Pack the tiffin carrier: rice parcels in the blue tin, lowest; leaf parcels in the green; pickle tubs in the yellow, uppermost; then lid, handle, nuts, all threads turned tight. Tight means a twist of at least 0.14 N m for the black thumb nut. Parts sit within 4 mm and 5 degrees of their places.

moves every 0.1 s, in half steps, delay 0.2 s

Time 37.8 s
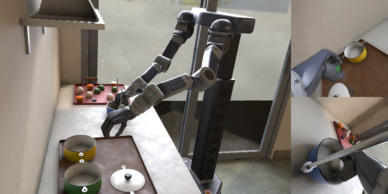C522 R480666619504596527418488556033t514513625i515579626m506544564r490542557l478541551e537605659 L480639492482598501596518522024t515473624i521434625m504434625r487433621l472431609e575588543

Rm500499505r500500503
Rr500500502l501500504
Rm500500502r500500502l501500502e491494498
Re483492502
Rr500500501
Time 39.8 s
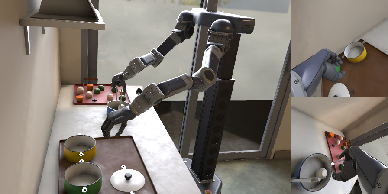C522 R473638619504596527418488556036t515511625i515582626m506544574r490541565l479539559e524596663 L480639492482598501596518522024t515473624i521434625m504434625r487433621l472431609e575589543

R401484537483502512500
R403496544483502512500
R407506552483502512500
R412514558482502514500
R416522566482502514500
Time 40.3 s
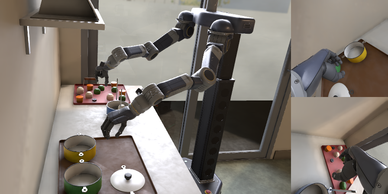C522 R446631626497599516420488559036t515511625i515582626m506544574r490541565l479539559e515587666 L480639492482598501596518522024t515473624i521434625m504434625r487433621l472431609e575589543

R421526573482504514500
R430530580482504514500
R437534585480502512500
R444536588483502512500
R452538592483502512500e497524563
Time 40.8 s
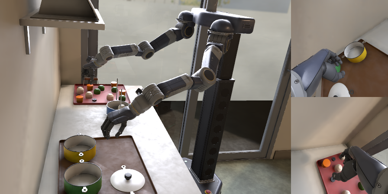C522 R422637643486599500423489563036t515511625i515582626m506544574r490541565l479539559e510591679 L480639492482598501596518522024t515473624i521434625m504434625r487433621l472431609e576589543

R459540595483504512500e503526565
R467542598483504512500
R476542593483502512500
R482538582484502511500
R489532563488502509500
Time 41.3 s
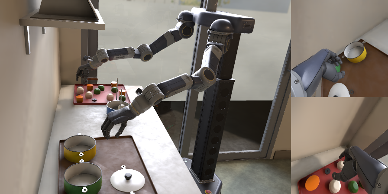C522 R408647667476596485426491567036t515511625i515582626m506544574r490541565l479539559e510599697 L480639492482598501596518522024t515473624i521434625m504434625r487433621l472431609e575588543

R498524542492502507500
R501512521
hold
hold
hold
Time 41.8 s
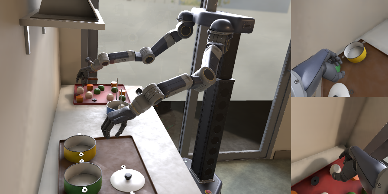C522 R405655682469592477427493568036t515511625i515582626m506544574r490541565l479539559e514605706 L480639492482598501596518522024t515473624i521434625m504434625r487433621l472431609e575588543

hold
hold
hold
R503498500
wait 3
R503516502
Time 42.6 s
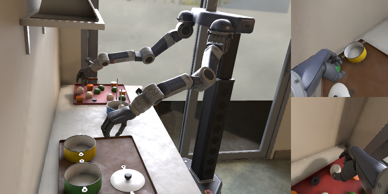C522 R405655681469592477427493568036t515511625i515582626m506544574r490541565l479539559e514605705 L480639492482598501596518522024t515473624i521434625m504434625r487433621l472431609e575588543

R503536502
R504546501501500498500
R503546502t500504500i500496500
R503534502t500511500i500488500
R503520502t500511500i500488500
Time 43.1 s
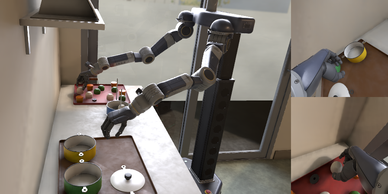C522 R405663681470593477427493568036t515511625i515582626m506544574r490541565l479539559e513604703 L480639492482598501596518522024t515473624i521434625m504434625r487433621l472431609e575588543

Rt500502499i500497499
Rt500506498i501493498m500500499r500500499l500500499
Rt501512497i502487497m500500497r500500497l500500497
R503500502t501515498i502486498
Rm500500497r500500497l501500497
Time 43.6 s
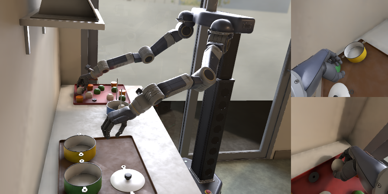C522 R405667681470593477427493568026t515518624i515574625m506544574r490541565l479539559e512603701 L480639492482598501596518522024t515473624i521434625m504434625r487433621l472431609e575588543

Ri501486497m500500497r500500497
Rm500500497l501501498
Rm500500497r500500497l500500498
R503496502
R503484502m500500497r500501497l500500498
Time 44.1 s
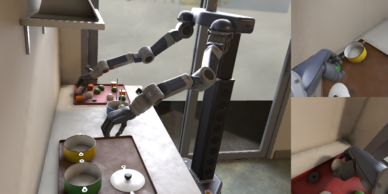C522 R405667681470593477427493568025t516519624i515573625m506544568r490540560l479540554e512603701 L480639492482598501596518522024t515473624i521434625m504434625r487433621l472431609e575588543

R503464502
R505440496499498502500m500500497r499501498l500501499 L503496502
R513424490
R529416472500496500500e509510517
R542416456500494500500m500501499r500502499l500501499
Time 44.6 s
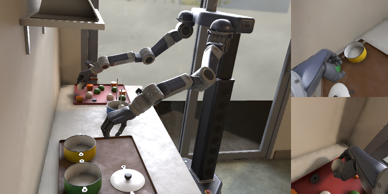C522 R406658681470592477427493568025t516518624i515573625m506544564r490541557l479540552e514605704 L480639492482598501596518522024t515473624i521434625m504434625r487433621l472431609e575588543

R551424444498494499500
R557434436498494499500
R562444429500494500500
R566452427501494498500
R568456426
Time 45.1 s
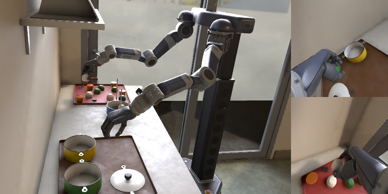C522 R418638666470592475424493564025t516518624i515573625m506545563r490543556l478541551e518609706 L480639492482598501596518522024t515473624i521434625m504434625r487433621l472431609e575588543

R568462421500496500500
R570470420500494500500e501500473
R571474421500494500500
R571480421498494499500
R573488420498494499500
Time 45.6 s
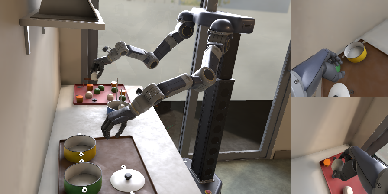C522 R437628645472592474421493561025t516518624i515573625m506545563r490543556l478541551e520611699 L480639492482598501596518522024t515473624i521434625m504434625r487433621l472431609e575588543

R571496421500494500500
R571504421
R570516423500496500500e509494459
R568526426498494499500e511496463
R563546432500494497500e519502466
